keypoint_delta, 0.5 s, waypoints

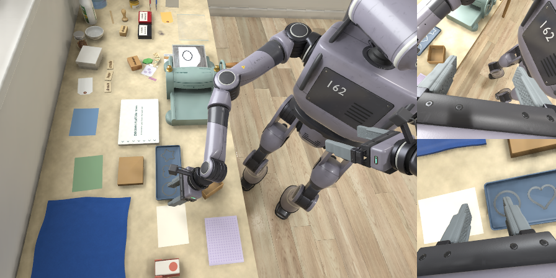R -30 860 311, -56 83 -6, -10 1 99, 54. L 386 504 336, -33 66 67, 90 0 44, 94. Camera 911, 9 85 53, 99 -10 0

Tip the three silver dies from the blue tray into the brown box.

R504532502498501536505501458 L500500500
